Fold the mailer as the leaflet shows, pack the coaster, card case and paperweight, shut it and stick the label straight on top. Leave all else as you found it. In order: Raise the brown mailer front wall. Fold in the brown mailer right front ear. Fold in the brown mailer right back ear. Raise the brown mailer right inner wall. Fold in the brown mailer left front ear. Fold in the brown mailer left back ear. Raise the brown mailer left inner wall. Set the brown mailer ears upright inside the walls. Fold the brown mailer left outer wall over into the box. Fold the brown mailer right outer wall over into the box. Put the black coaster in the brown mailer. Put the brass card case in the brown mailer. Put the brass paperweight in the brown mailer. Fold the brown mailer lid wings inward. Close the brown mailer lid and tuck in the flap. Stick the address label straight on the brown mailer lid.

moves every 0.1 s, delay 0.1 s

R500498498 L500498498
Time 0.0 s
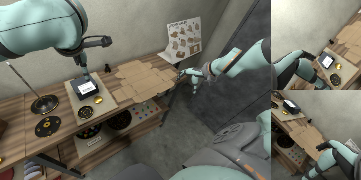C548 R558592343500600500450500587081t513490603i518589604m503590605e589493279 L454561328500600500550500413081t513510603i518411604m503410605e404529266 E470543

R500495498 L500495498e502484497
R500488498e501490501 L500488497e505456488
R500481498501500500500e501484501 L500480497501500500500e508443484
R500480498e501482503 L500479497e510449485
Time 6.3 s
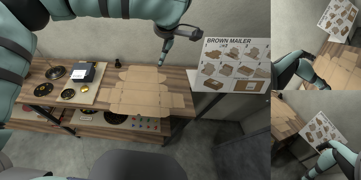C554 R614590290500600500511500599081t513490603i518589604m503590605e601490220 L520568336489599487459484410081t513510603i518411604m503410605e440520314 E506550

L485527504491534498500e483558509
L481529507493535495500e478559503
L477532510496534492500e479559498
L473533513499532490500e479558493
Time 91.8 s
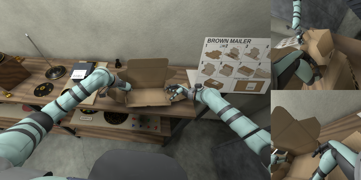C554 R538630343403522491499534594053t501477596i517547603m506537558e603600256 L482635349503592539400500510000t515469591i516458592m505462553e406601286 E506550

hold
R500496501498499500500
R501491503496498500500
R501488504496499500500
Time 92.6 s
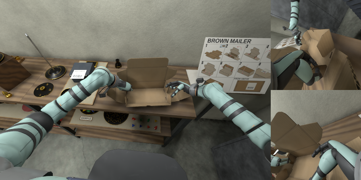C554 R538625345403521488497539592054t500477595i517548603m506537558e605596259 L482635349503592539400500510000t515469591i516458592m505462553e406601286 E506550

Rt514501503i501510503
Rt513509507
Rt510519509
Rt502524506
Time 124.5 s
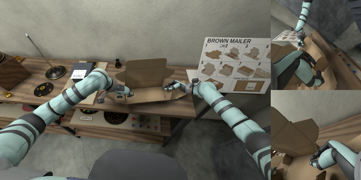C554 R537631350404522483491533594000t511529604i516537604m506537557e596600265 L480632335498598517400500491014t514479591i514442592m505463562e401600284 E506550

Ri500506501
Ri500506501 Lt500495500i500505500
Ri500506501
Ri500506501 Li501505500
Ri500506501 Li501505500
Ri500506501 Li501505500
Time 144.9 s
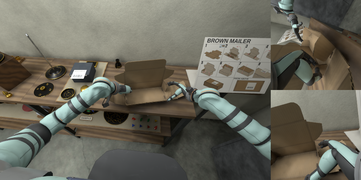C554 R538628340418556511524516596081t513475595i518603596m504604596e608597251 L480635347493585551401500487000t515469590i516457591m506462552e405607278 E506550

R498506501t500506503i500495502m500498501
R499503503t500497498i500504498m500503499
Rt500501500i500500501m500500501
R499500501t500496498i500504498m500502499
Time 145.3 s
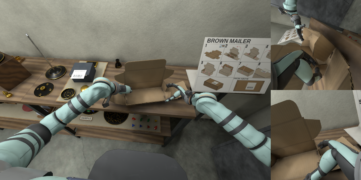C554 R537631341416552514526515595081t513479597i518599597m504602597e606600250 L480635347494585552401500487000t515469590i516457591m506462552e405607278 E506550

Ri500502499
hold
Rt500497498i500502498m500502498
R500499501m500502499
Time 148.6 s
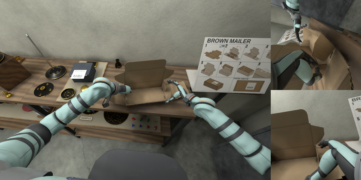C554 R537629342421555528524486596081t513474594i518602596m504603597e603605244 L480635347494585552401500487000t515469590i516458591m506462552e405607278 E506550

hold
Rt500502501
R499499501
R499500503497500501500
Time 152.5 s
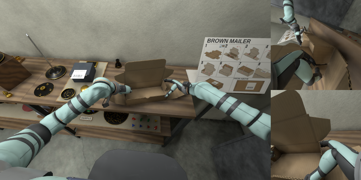C554 R534632349417555492502517599081t515474594i520608594m503612599e606589267 L480635347494585552401500487000t515469590i516458591m506462552e405607278 E506550

R496502499502496500500i501500500
R497502499i502501499
Ri503502498
Ri504503497
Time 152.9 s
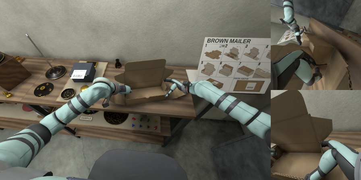C554 R533631349417555489498516599081t515474594i519610593m503612599e605590268 L480635347494585552401500487000t515469590i516458591m506462552e405607278 E506550

Ri505505496
Ri505506495
Ri498495503m500495502
Ri495491506
Ri496493505
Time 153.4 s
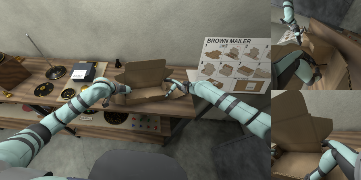C554 R533631349417555489498517599081t515474593i523612590m503611599e605590268 L480635347494585552401500487000t515469590i516458591m506462552e405607278 E506550

Ri499499501
hold
Rt492505502i501500500
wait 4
L500499500500500500500
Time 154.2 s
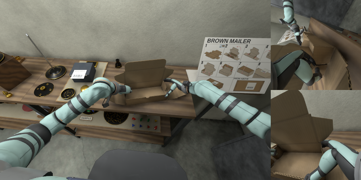C554 R533631349417555489498516599081t515474594i520608593m503607601e605590268 L480635347494585552401500487000t515469590i516458591m506462552e405607278 E506550

hold
hold
hold
L500499499
hold
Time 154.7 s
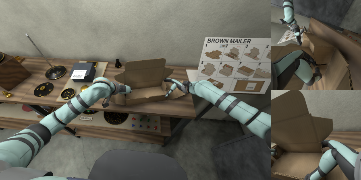C554 R533631349418555489498516599081t515474594i520608593m503607601e605589267 L480635347494585552401500487000t515469590i516458591m506462552e405607278 E506550

L500499500
hold
hold
Lt501493497i501507495
Lt500501500i500501500
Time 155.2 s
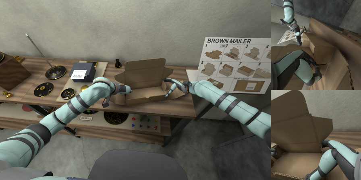C554 R533631349418555489498516599081t514474594i520608593m503607601e605589267 L480635347494585552401500487000t515469590i516458591m506462552e405607278 E506550

Li500499500
Lt500502500i500498500
Lt500502500i500497500
Lt500503500i499497500
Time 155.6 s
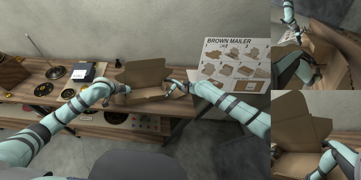C554 R533631349418555489498517599081t514474594i520609593m503607601e605589267 L480635347494585552401500487000t515471590i517456591m506462552e405607278 E506550

Lt499508501i498489500m500501504
Lt499509501i498488500m500500505
Lt499505500m500500505
Lm500500505
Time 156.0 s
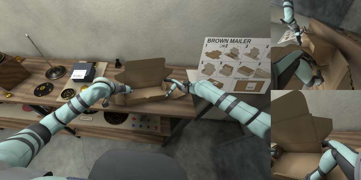C554 R533631349418555489498517599081t514474594i520609593m503607601e605589267 L480635347494585552401500487012t514479591i515445591m506463556e405607278 E506550

Lm500500504
Lm500501504
hold
hold
hold
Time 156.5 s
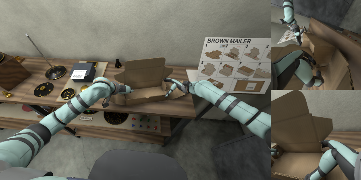C554 R533631349418555489498517599081t514474594i520609593m503607601e605589267 L480635347494585552401500487013t514479590i515443591m506464562e405607278 E506550

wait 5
L501491493499500500500
L501482487
L498475485496500499500
L495471486492500498500
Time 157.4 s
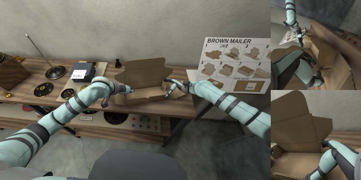C554 R533631349417555489498517599081t514474594i520609593m503607601e605589267 L480630343494586551401500487013t514479590i515443591m506464562e404607277 E506550

L490469490485501495500
L485470493479501493500
L483470495476501492500
L484472496477501493500e487475514
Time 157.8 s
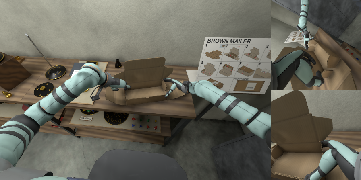C554 R533631349417555489498517599081t514474594i520609593m503607601e605589267 L476618338501596528401505488013t514479590i515443591m506464562e397598283 E506550

L490482497485500495500
hold
hold
L500498500
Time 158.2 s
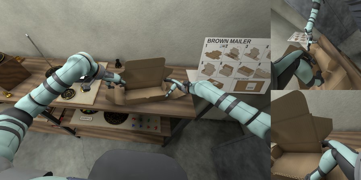C554 R533631349417555489498517599081t514474594i520609593m503607601e605589267 L472612337507599511401508487013t514479590i515443591m506464562e394592286 E506550

Li500499501
L500499500t501502503i499496505
Lt501510511i498487512
Lt501522513i498476512
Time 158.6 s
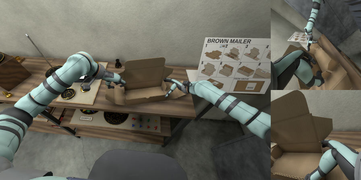C554 R533631349418555489498517599081t514474594i520609593m503607601e605589267 L472612337507599511401508487016t514480592i514440595m506464562e393592287 E506550

Lt500526509i500477507
Lt499521503i500483501
Lt498511500i501492499
Lt498505499
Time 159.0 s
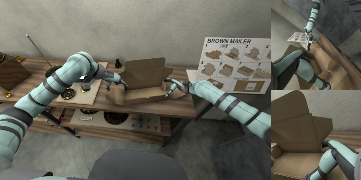C554 R533631349418555489498517599081t514474594i520609593m503607601e605589267 L472612337507599511401508487057t514508604i513412604m506464562e394592287 E506550

hold
L498499499t500494501i500503501
L487499499500501498500t500488501i500508501
L476499499501501496500t500485501i500511501
L471499499501500495500t500488500i500512500
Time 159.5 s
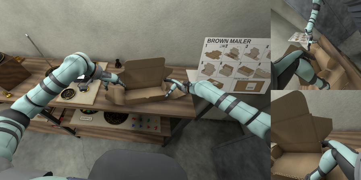C554 R533631349417555489498517599081t514474594i520609593m503607601e605589267 L468612337509599511401510488048t513502605i513417605m506464562e392591285 E506550

L470499499501500494500t500499500i500502500
L470500499501501495500t500492500i500509501m500500499
L471500499501501495500t500497500i500503500m500499500
L471501499501500495500i500504500e490503481
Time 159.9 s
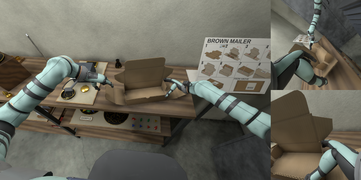C554 R533631349418555489498517599081t514474594i520609592m503607601e605589267 L456612337518598513402519489035t513493605i513427606m506464562e384591276 E506550

L474503499501500495500t500502500i500498500m500500501e493505483
L482509499500501497500t500491499i500509499m500500499e498506487
L489515499500501499500t500500499i500502500m499500500
L496518500t500494499i500507499m500500499
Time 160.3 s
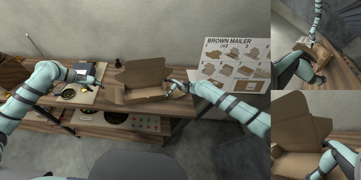C554 R533631349418555489498517599081t514474594i520609592m503607601e605590267 L446616337524596513404525490028t513488605i513432605m506463562e381593268 E506550

L501519500500500500500t500504500i500497500m500500501
L502518500
L501516499
L500510499
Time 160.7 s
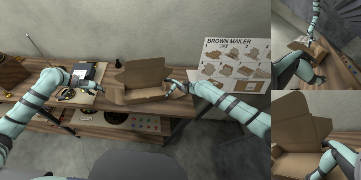C554 R533631349418555489498517599081t514474594i520609592m503607601e605589267 L446624337524596513404526490031t513490604i513431605m505463563e383597266 E506550

hold
hold
hold
R499503497 L513500500501499495500
L525501501501499490500
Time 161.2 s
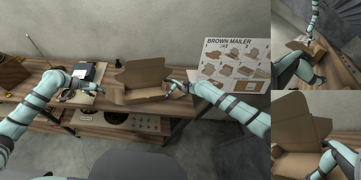C554 R533631349418555489498517599081t514474594i520609592m503607601e605589267 L446626337524596513404526490032t513491604i513430605m505463563e384598265 E506550

R499503497 L528495503502501488500
L527489504502501487500
L526489503502501487500
L527492503502501488500
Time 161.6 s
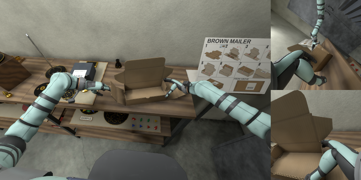C554 R533631348417555489498517599081t514474594i520609592m504607601e605589267 L457625338540590515410542491032t513491604i513430605m505463563e391604266 E506550

L528497504502501491500
L528501504501501493500
L528503504501501495500i499500500
L527505503
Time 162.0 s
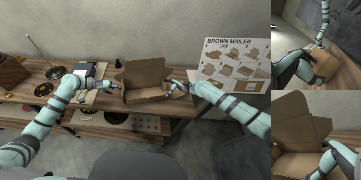C554 R533631348418555489498516599081t514474594i520609592m504607601e605589267 L470623340553583516417555493032t513491604i513430605m505463563e399609268 E506550

L524505502500499503500e515506507
L521504501499499507500e511502509
L521503500498499512500i500498500
L519503499498498514500i500498500
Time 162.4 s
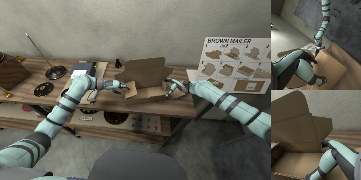C554 R533631348418555489498517599081t514474594i520610592m504607601e605589267 L480625341551584516415553493032t513492604i512431605m505463563e406611271 E506550

L511501499499499509500
Li501499500
L500499500500500501500
Lt500499500
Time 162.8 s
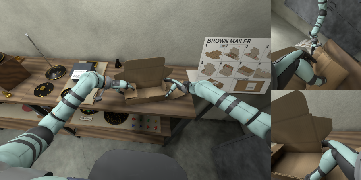C554 R533631348417555489498517599081t514474594i520610592m504607601e605589267 L484626341539591515409541491033t513492604i512429605m505463563e406609276 E506550

hold
L501500499500500501500t500497500i500503500
L501501499499499507500t500494500i500506500
L501502500498499513500t500499500
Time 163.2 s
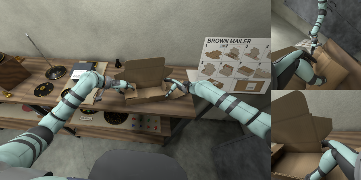C554 R533631348418555489498517599081t514474594i520610592m504607601e605589267 L485627341538591515409540491032t513491604i513429605m505463563e406609276 E506550

L502503500498499515500
L502503500498498516500t500501500i500505500
L501503500498498516500i500505500
L501503500497498516500t500496500
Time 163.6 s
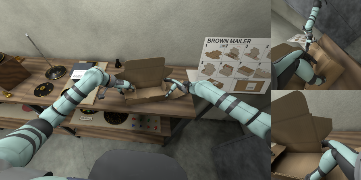C554 R533631348417555489498517599081t514474594i520610592m504607601e605589267 L485628341518598513403519488029t513490604i513433605m505463563e406604283 E506550

L501504500497498516500t501492500i501506500m500500498
L501504501498499515500t501491499i501506499
L500502500499499509500t500492499i500506499m500500497
L499500500t500493499i500507499
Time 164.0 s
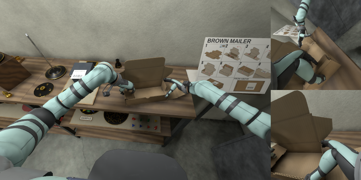C554 R533631348418555489498517599081t514474594i520610592m504607601e605589267 L484630341494599510401496485023t513486604i513438605m505463561e409599290 E506550

L498500499500500501500t500493499i501507499m500500498
L497500499t500491499i501508499
L498500499t500490499i501508499m500500499
L498500499t500490498i501509498m500500499
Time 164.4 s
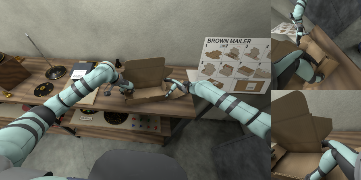C554 R533631348418555489498517599081t514474594i520610592m504607601e605589267 L483631341491599509402492484017t513482604i513442605m505463559e408598291 E506550

L498500499500500501500t501489498i501509498m500500499
L498500499t501489498i501510498m500500498
L499500500500500498500t501488498i501510498
L499500500501500495500t501488497i501510497
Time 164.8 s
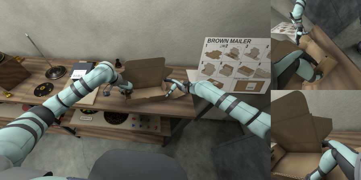C554 R533631348418555489498517599081t514474594i520610592m504607601e605589267 L482631341490599509402491484008t513476603i514448604m505463557e408598291 E506550

L499500499501501494500t501486496i501510496
L499499499501501494500t501485495i501510496m500500499
L500499500501501494500t501485495i501511496e500508491
L500499500501501494500t502484495i502512496
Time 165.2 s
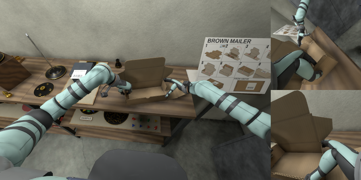C554 R533631348418555489498517599081t514474594i520610592m504607601e605589267 L482631341497599511401499485003t513473603i514452603m505463556e406600288 E506550

L500500499501500494500t502483495i503513495m500499499
L500500499501500494500t502481494i503515494
L500500499501501494500t502481493i502517492
L500500499501501494500t502480492i501519491m500500499
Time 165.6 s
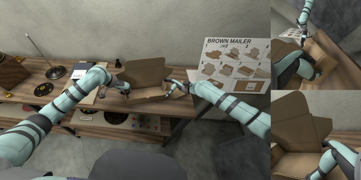C554 R533631348418555489498517599081t514474594i520610592m503607601e605589267 L481631341506599512401508486002t513471603i516452604m505463555e405603284 E506550

L500500499500501494500t502480492i499520490
L500501498500501494500t502479491i498521489m500500499
L500501499501501494500
L500500500501501494500
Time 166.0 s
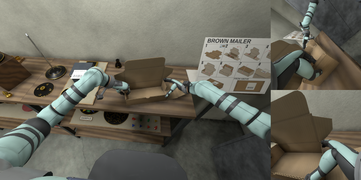C554 R533631348418555489498517599081t514474594i520610592m503607601e605589267 L481631341515598513402517487001t513470603i515452604m505462554e404604281 E506550

L500500500501500496500
hold
hold
L501503501500500501500t505482493i504519491m500500499
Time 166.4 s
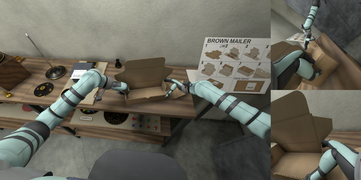C554 R533631348418555489498517599081t514474594i520610592m503607601e605589267 L481631341520597514403522488000t512470603i513452604m506462554e404606279 E506550

L501506500499500502500t505485495i503516493
L501508500499500503500t504487496i502514494
L502510501499500504500t504489497i502513495
L502511500499499505500t504490497i502512496
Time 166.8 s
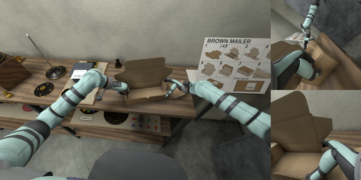C554 R533631349417555489498517599081t514475594i520610592m503608601e605590268 L481632341518598513403519488000t512470603i513451604m506462553e404605281 E506550

L501510500499499507500t501489496i502511496
L501511500498499508500t501489497i502509497
L501511500498499508500t501490497
L501511500498499508500i501507497
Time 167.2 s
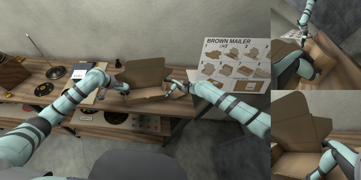C554 R533631349417555489498517599081t514475594i520610592m503608601e605590268 L481633341508599512401510486000t513471603i514454603m506462551e405604284 E506550

L501511500498500507500
L500510500499500504500
Li501506498
Lt501490497
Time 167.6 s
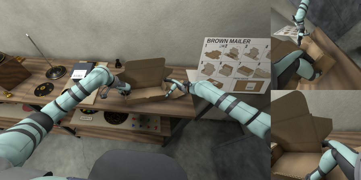C554 R533631349417555489498516599081t514475594i520610592m503608601e605590268 L481634341499599511401501485001t513472603i514455603m506462549e406602287 E506550

L499510500499500501500
hold
hold
R498502499 L499506500
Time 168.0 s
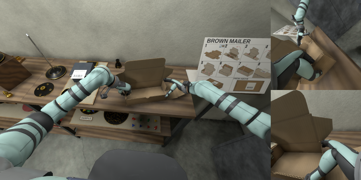C554 R533631349417555489498516599081t514475594i520610592m503608601e605590268 L481634341498599511401500485001t513472603i514455603m506462549e406602287 E506550

L499504500
R496502499502501500500 L497503503500501500500
R493502499502502500500 L493503507500503500500
R489502500502504500500 L489503512500505500500
